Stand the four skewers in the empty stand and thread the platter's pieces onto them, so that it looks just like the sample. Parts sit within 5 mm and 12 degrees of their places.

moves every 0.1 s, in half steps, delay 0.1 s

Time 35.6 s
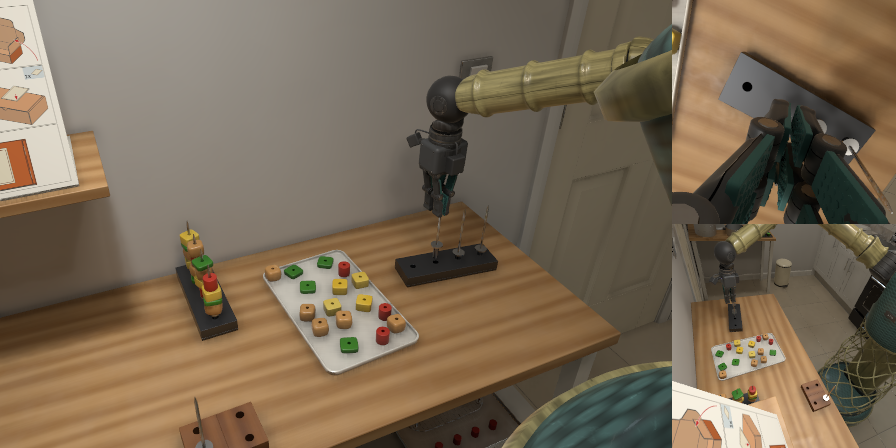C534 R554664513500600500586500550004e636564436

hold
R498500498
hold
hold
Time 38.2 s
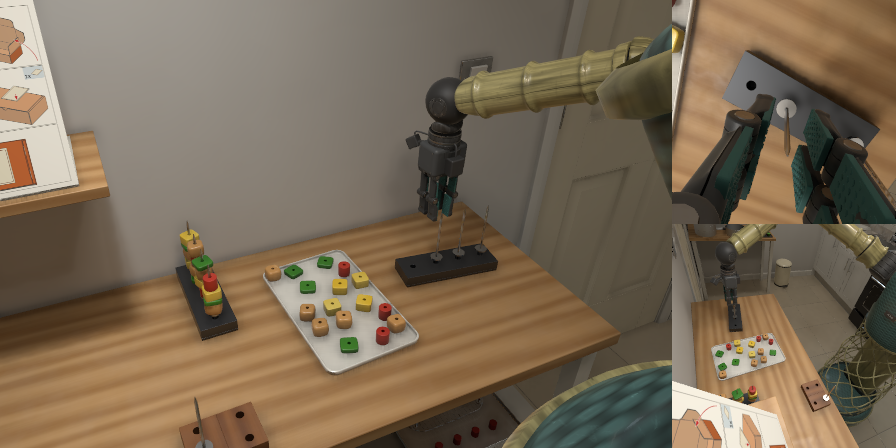C534 R551659509500600500586500550026e637560434

R429484420e478468492
R427496417e473472495
R427498417e469476498
R427498417e465476499
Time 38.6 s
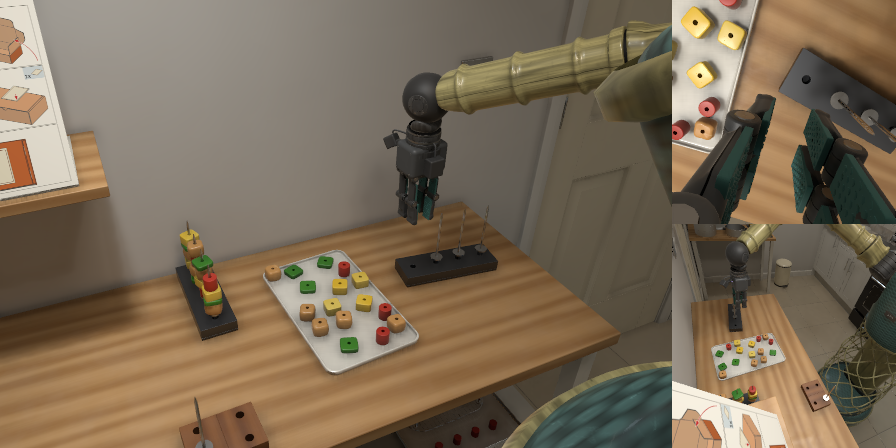C534 R537656492500600500586500550026e631554433

R427500417e461476497
R427500417e457476498
R427498417e453478499
R427498417e449476498
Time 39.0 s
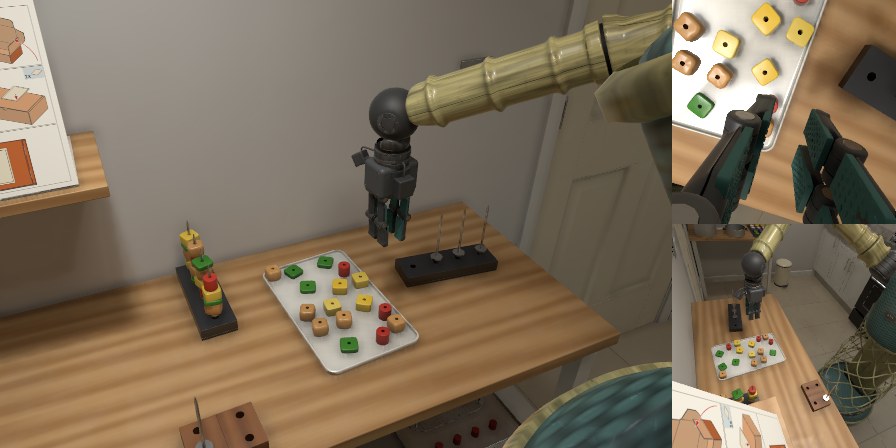C534 R521656474500600500586500550026e621548432

R429500416e446478496
R427500417e442478495
R429500418e440480495
R427500417e436480494
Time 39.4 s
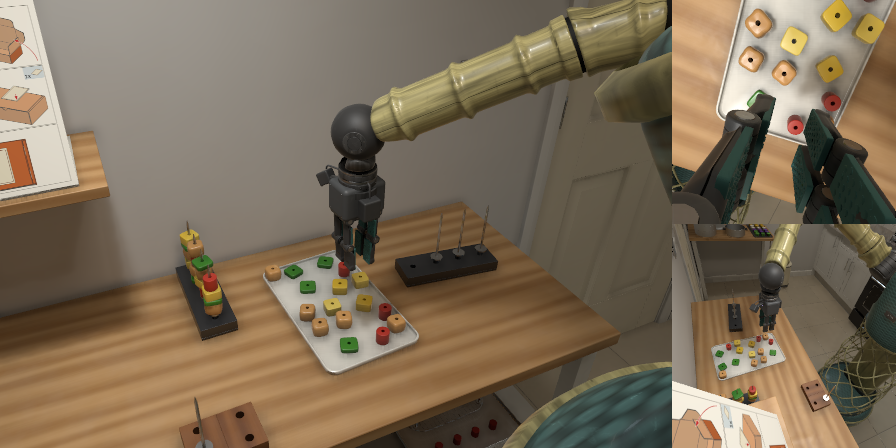C534 R506656456500600500586499550026e608543431

R429500416e433480491
R429500416e431482489
R427498419e428482488
R427498417e426484486
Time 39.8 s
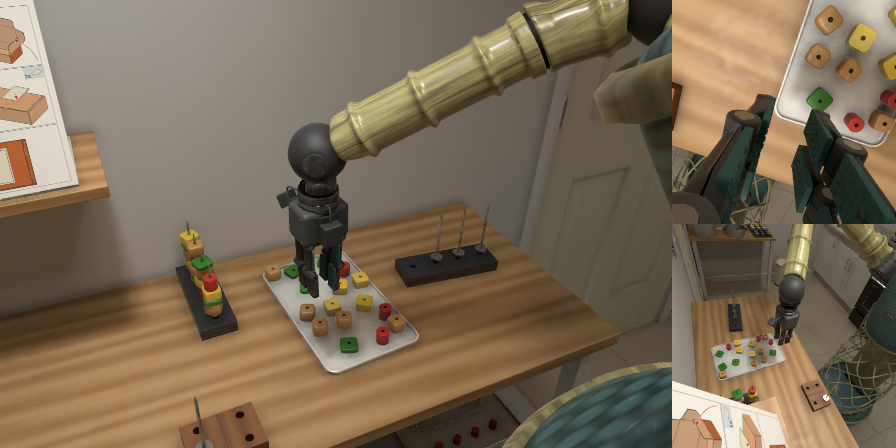C534 R490656438500600500586499550026e592538428

R429500416e426486484
R429500416e423488480
R427498419e422488479
R429498418e422490477
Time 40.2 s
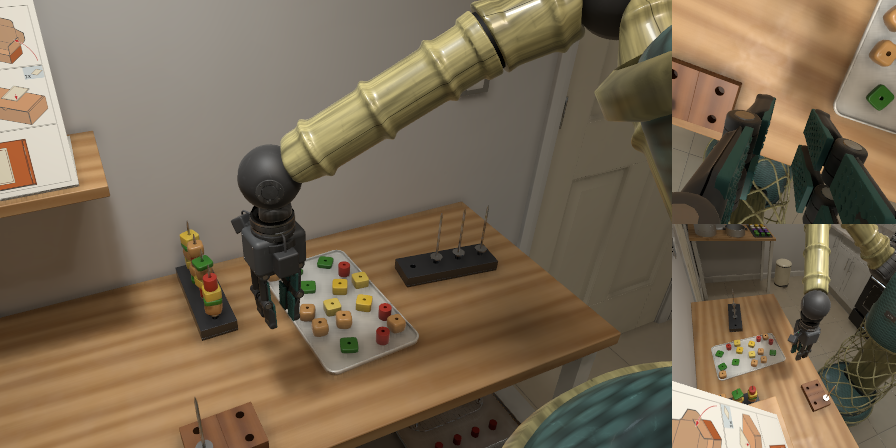C534 R475656420501600500586499550026e575535424

R429498416e421492473
R429500416e421496471
R432500422e425498470
R438500431e433498472
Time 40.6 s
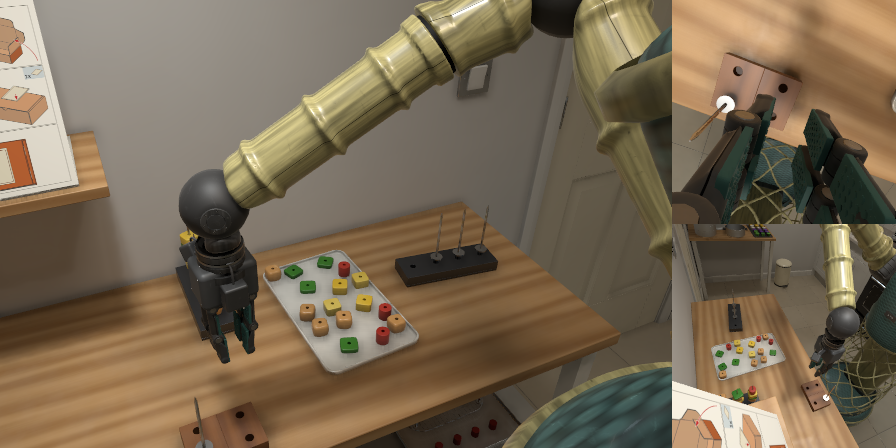C534 R460656402501600500586499550026e558534417

R452500444e449500477
R468500463
R484500481
hold
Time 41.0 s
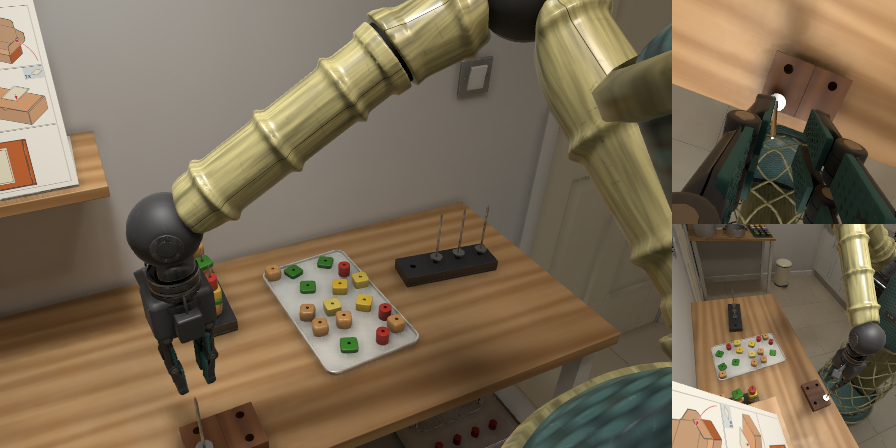C534 R450656392500600500586499550026e549534413

hold
hold
hold
hold
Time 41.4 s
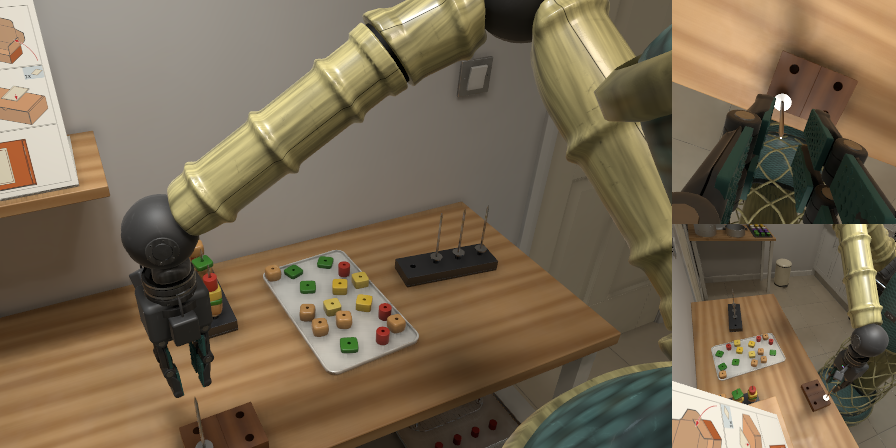C534 R450656391500600500586500550026e550534413

R502500500
R502500502
hold
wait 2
R500520500
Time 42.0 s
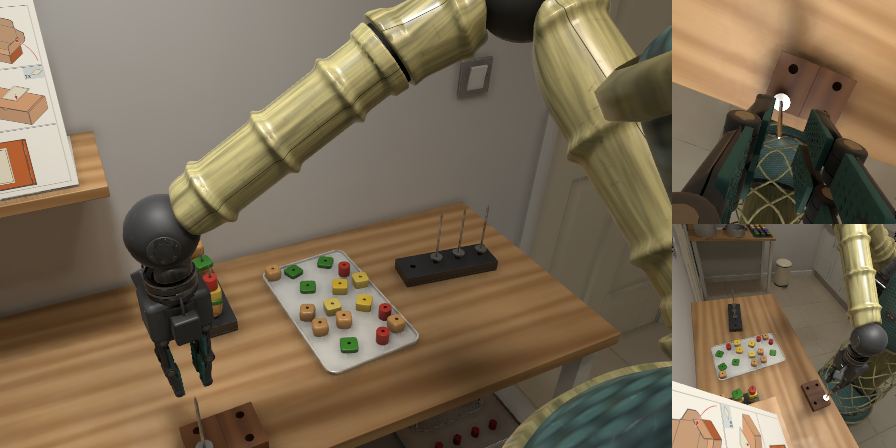C534 R450656392500600500586500550026e550534413

R500542502
R498558502e478528511
R498558500e478530511
R500546500e483522505
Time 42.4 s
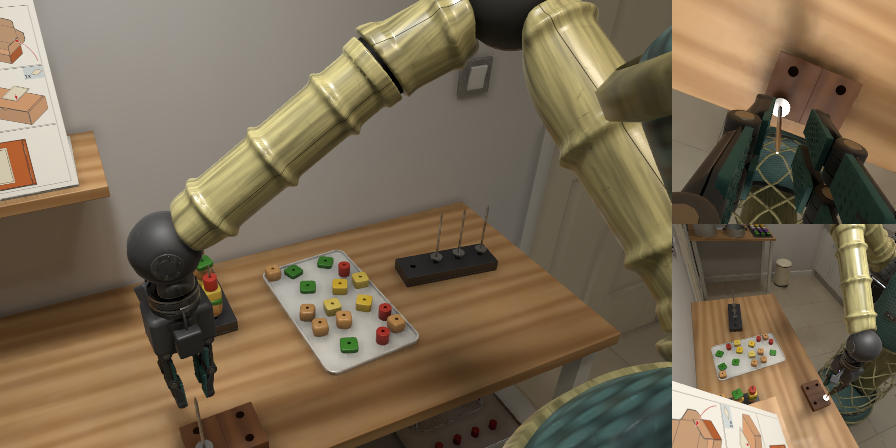C534 R450665392500600500586500550026e545539415

R502528500e488512502
R502512498
hold
hold
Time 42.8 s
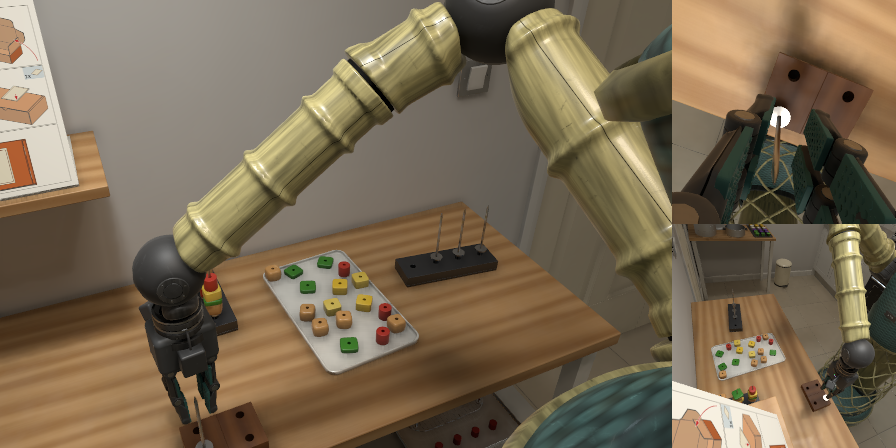C534 R451671392500600500586500550026e544540415

hold
R500498500500500500474
hold
hold
hold
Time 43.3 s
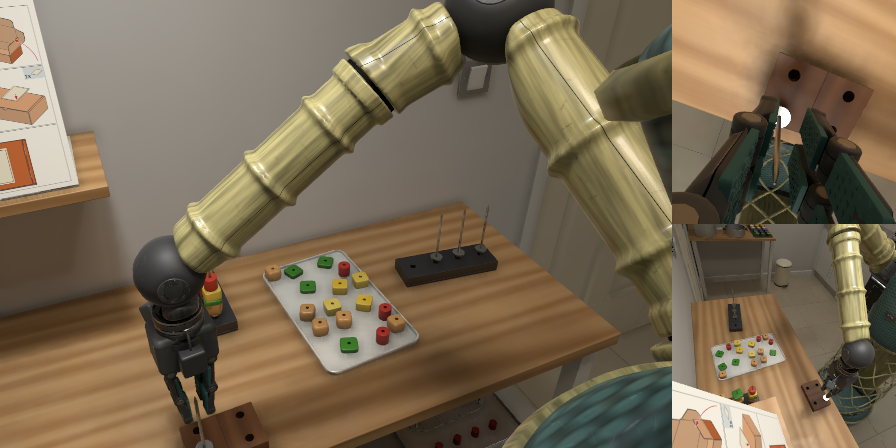C534 R451671392500600500586500550004e544540415

hold
hold
R500490498
R500470498
R508450511
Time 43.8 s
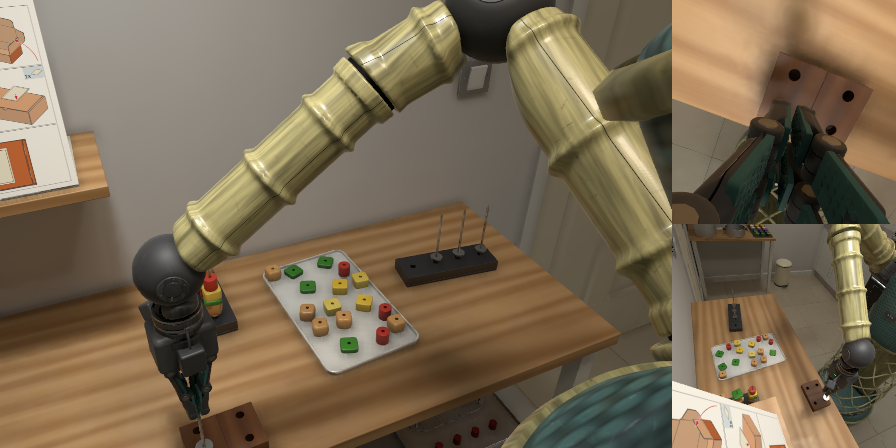C534 R451668392500600500586500550004e545539414

R522436530e553476510
R541448553e572486523
R557474572e575496530
R565496583e576506534
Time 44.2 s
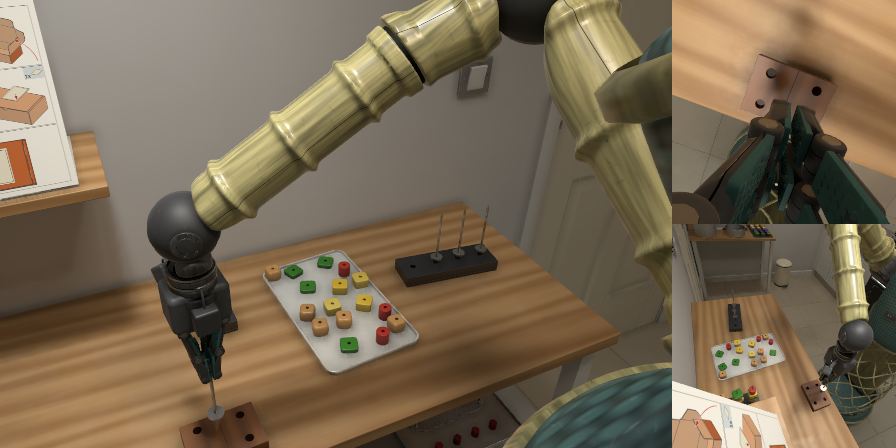C534 R459658402500600500586500550004e559535418

R566502585e576508532
R566504585e573512529
R566502585e572512527
R566502585e572512525
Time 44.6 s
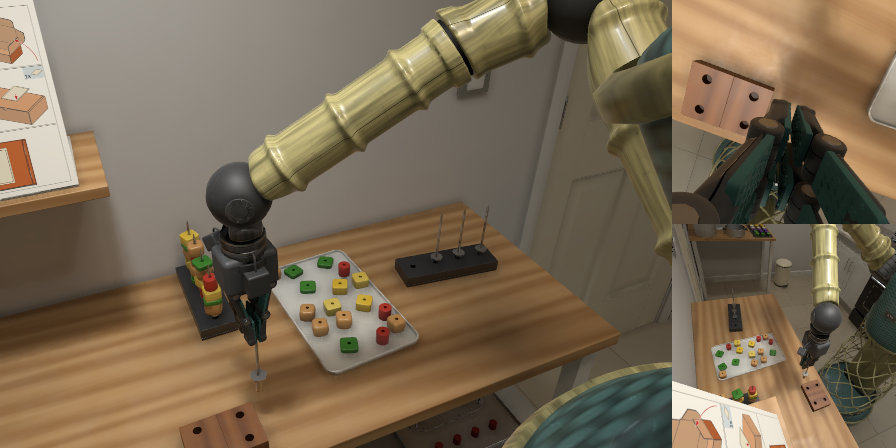C534 R473659421500600500586500550004e575538425

R566502585e572514523
R564502585e569516519
R566502585e569518517
R566500585e566518516
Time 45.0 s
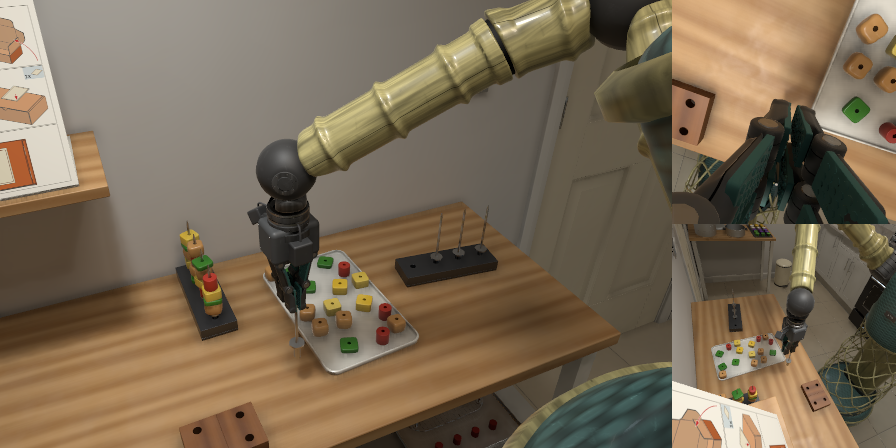C534 R487659440500600499586500550004e591542430

R565502583e564518514
R563502583e562520512
R566502585e559520509
R566500585e556520507
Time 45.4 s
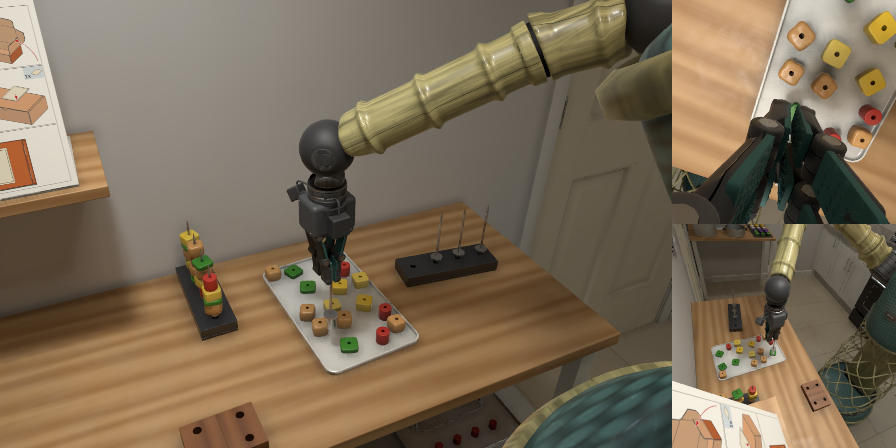C534 R501660458500600499586500550004e605546433

R566500585e553522508
R566502585e548524507
R566502585e546524505
R565502583e542524506
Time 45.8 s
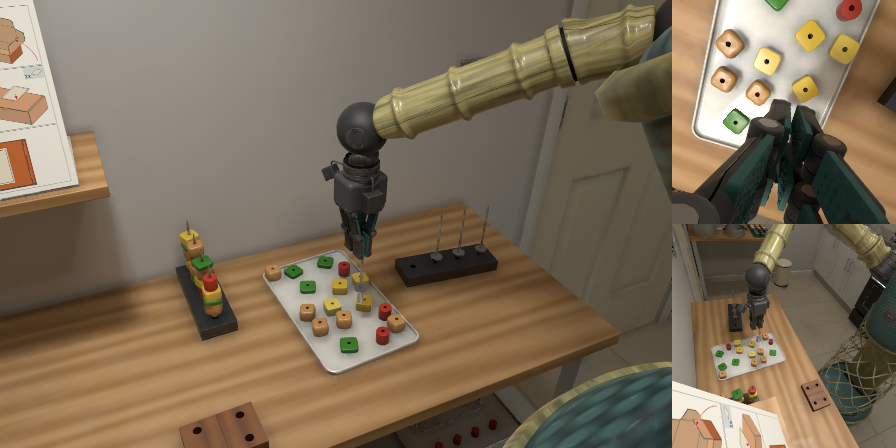C534 R515660477500600499586500550004e616552435

R563500583e538524507
R566502585e534524506
R566502585e529524504
R560502580e525524505
